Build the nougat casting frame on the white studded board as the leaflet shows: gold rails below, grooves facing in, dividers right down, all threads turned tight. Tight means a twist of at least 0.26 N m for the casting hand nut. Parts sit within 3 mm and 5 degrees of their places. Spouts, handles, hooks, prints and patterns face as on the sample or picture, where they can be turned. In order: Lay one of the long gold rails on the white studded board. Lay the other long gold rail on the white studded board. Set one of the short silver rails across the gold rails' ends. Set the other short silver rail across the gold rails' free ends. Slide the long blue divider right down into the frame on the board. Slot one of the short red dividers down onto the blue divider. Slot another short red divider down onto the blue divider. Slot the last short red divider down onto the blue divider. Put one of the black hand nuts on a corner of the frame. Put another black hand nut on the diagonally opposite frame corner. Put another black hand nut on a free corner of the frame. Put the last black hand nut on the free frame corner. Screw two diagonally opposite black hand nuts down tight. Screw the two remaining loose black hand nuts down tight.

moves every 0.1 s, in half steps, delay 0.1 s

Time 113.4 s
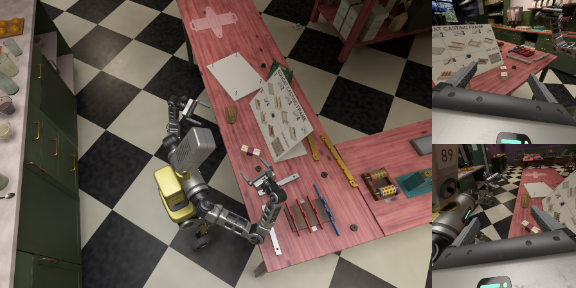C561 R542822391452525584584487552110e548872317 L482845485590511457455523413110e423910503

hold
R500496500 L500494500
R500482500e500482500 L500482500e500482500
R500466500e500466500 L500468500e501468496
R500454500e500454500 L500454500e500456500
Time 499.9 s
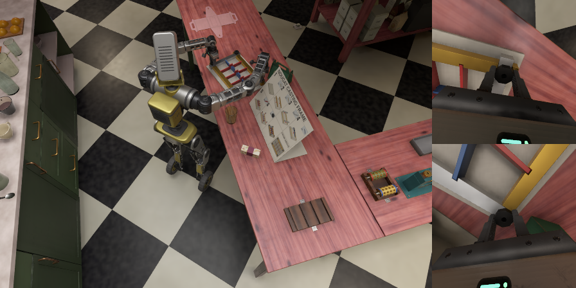C561 R581895598500600500540500591035e548842534 L492896643500600500447500585035e423841620

R500502502500602500500
R500502500500602500500
R500502500500604500500
R500502500500594500500
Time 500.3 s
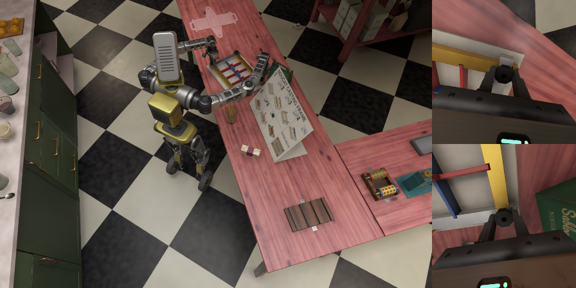C561 R581895598500600500592500539035e548842534 L492896643500600500447500585035e423841620

R500502502500578500500
R500502502500552500500
R500502502500524500500
hold
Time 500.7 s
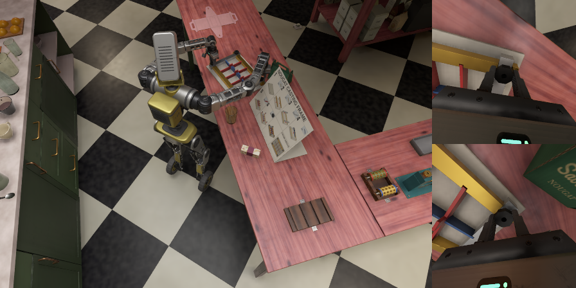C561 R581895598500600500600500491035e548842534 L492896643500600500447500585035e423841620

hold
R500502502500500500515
hold
hold
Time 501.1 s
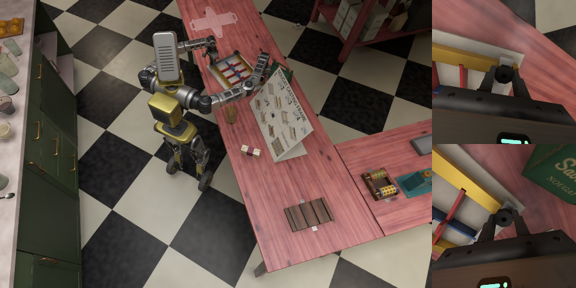C561 R581896598500600500599500489050e548842534 L492896643500600500447500585035e423841620

hold
R502500500500496500500
R502500500500474500500
R500500500500448500500
R500500500500424500500
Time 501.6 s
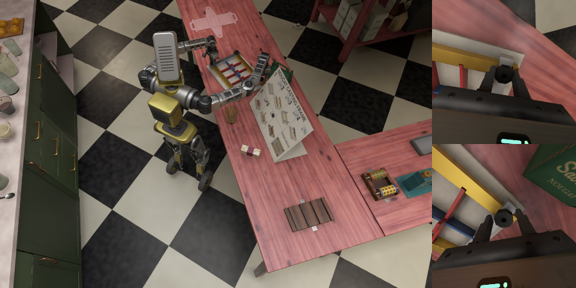C561 R581896598500600500600500503050e548842534 L492896643500600500447500585035e423841620

R500500500500408500500
R500498502500400500500
R500498502500398500500
R500500502500396500500
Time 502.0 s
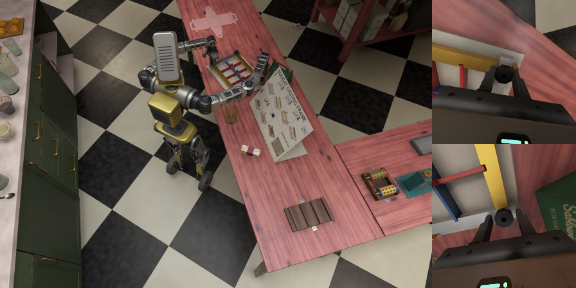C561 R581895598500600500576500565050e548842534 L492896643500600500447500585035e423841620

R500502500500396500500
R500500500498398500500
R500500500498398500500
R500500502500398500500
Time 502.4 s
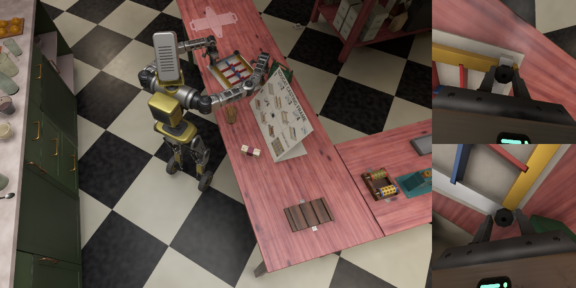C561 R581895598500600500510500599050e548841534 L492896643500600500447500585035e423841620

R500500500500400500500
R500500500500414500500
R500500502500434502500
R500500502500462500500
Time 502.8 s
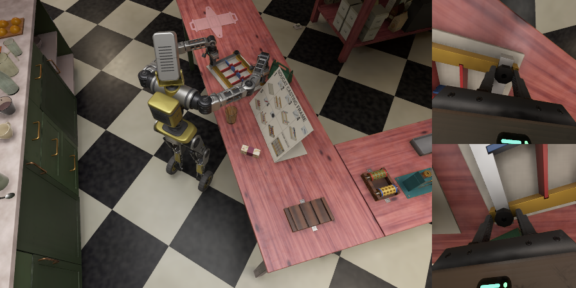C561 R581895598500600500446500584050e548841534 L492896643500600500447500585035e423841620

hold
hold
R500502500500500500460
R500502500500500500460
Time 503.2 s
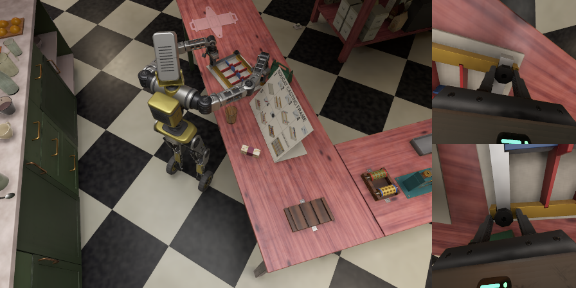C561 R581895598500600500437500577047e548841534 L492896643500600500447500585035e423841620

R500502500500500502465
hold
R500502500500506500500
R500502500500526502500
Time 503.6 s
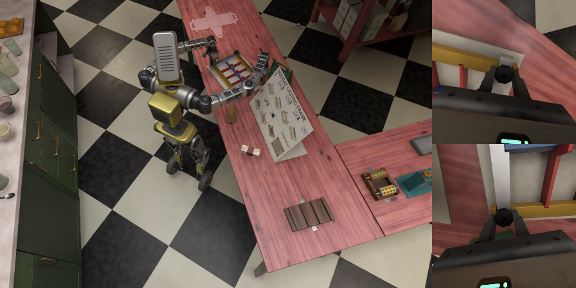C561 R581895598501600500438500578035e548841534 L492896643500600500447500585035e423841620

R500502500500548502500
R500502500500572500500
R500502500500588502500
R500504500500596502500
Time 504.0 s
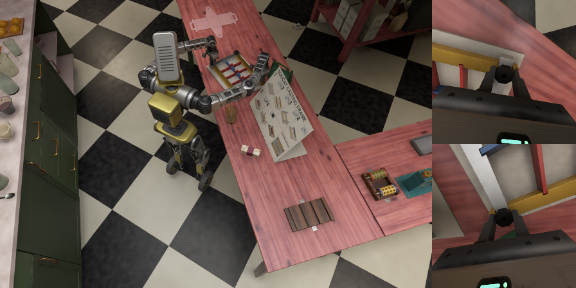C561 R581895598501600500482500598035e548841534 L492896643500600500447500585035e423841620

R500504500500598502500
R500504500500598502500
R500504500500598500500
R500504502500598500500
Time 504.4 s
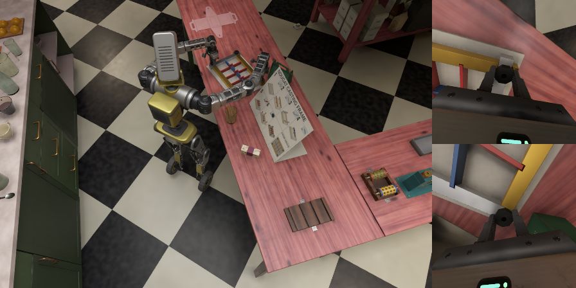C561 R581895598501600500552500586035e548842534 L492896643500600500447500585035e423841620

R500504502500594500500
R500504502500580500500
R500504502500564500500
R500504502500540500500
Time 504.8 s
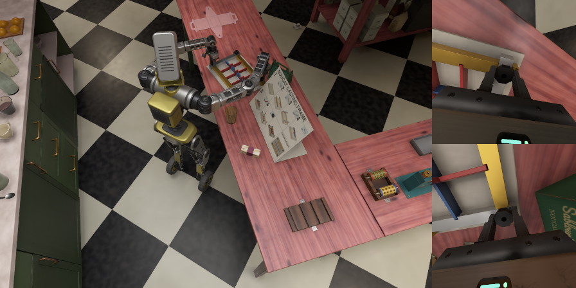C561 R581895598500600499590500544035e548842535 L492896643500600500447500585035e423841620

hold
hold
hold
R500504502502502500515 L500502502500500502515
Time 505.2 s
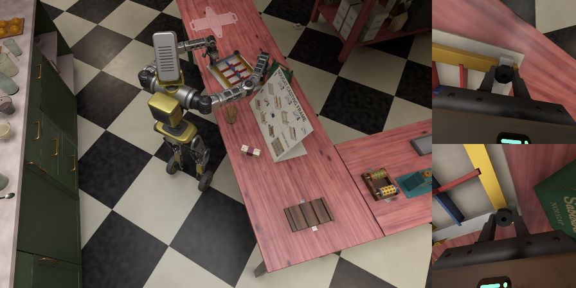C561 R581895598500600499592500538035e548842535 L492896643500600500447500585035e423841620

R500504502502500500500
L500500500500500500500
R500498500500500500500
hold
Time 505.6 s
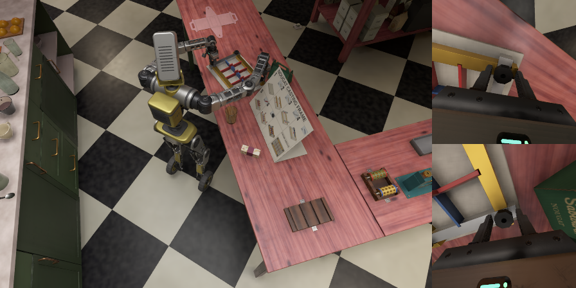C561 R581896598500600500592500538050e548842534 L491896643500600500447500585050e423841620

hold
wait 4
R502500498
hold
hold
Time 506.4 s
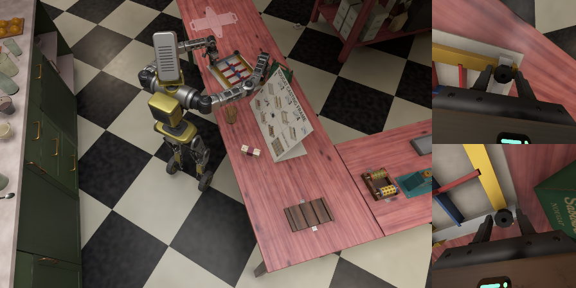C561 R581896598500600500592500538050e548842534 L491896643500600500447500585050e423841620

hold
R500484500 L500486500
R500466500 L500470498
R498442498 L500448498
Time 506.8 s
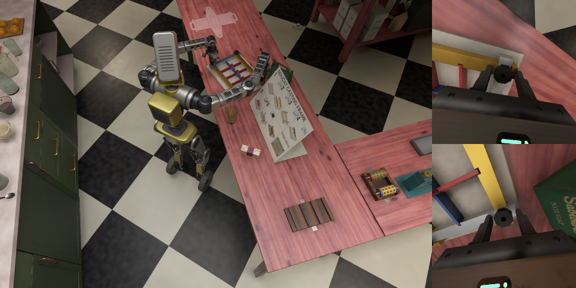C561 R581894598500600500592500538050e548841534 L491894643500600500447500585050e423839620

R496428490500500500509e506474492 L496434500500500500511
R495420468e517478465 L476426495
R490424446500500500511 L456424488500500500513
R487428429 L437430482
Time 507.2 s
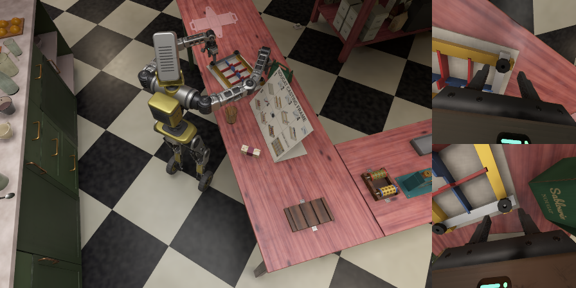C561 R580878594500600500592500538070e552836527 L488880642500600500447500585072e418832623

R485434423500500502507 L427440479500500500506
R487444427 L421450479
R488454438498500500503e510478438 L421454481
R492466456e506474456 L427462481e430480511
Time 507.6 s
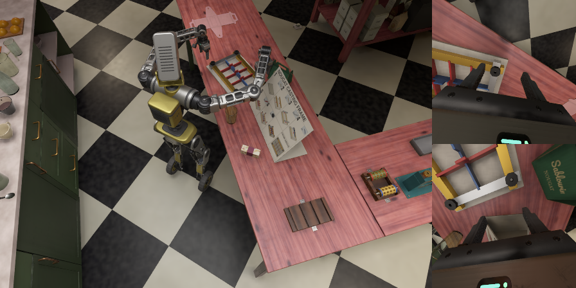C561 R577865578500600500592500538080e556832512 L472867638500600500447500585078e400828628

R495478472e503482472 L437470484e436468503
R499490486 L454482488e452472500
L470490493498500502503e470488499
L486496495e488498500
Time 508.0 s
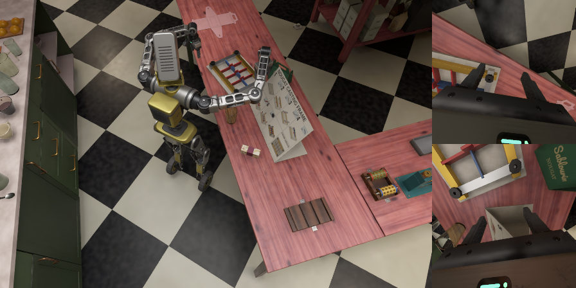C561 R576861573500600500592500538080e556829508 L460862635500600500447500585080e390823628

Le496500500
hold
hold
hold
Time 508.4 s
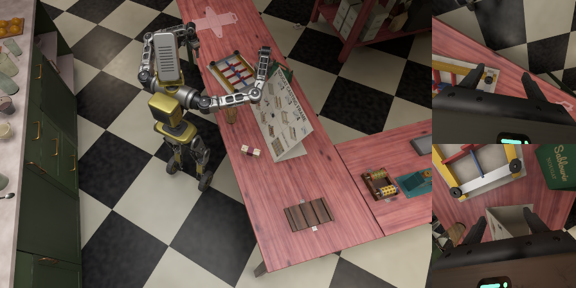C561 R576861573500600500592500538080e556829508 L459861634500600500447500585081e389823628

hold
hold
hold
hold
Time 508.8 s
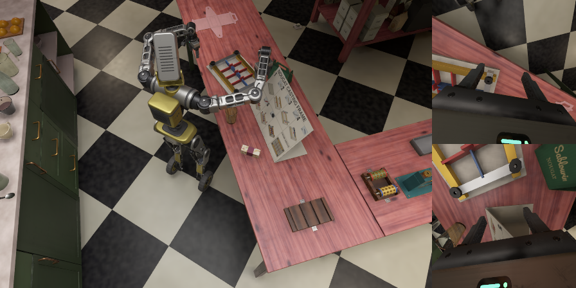C561 R576861573500600500592500538080e556829508 L459861634500600500447500585081e389823628

hold
hold
hold
hold
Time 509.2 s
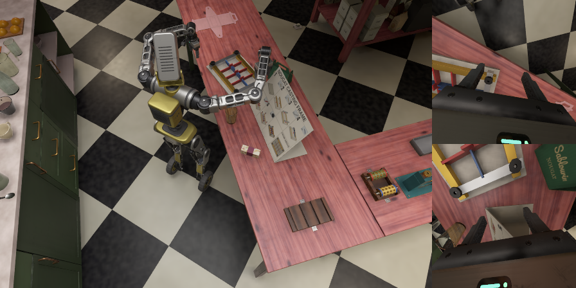C561 R576861573500600500592500538080e556829508 L459861634500600500447500585081e389823628

done
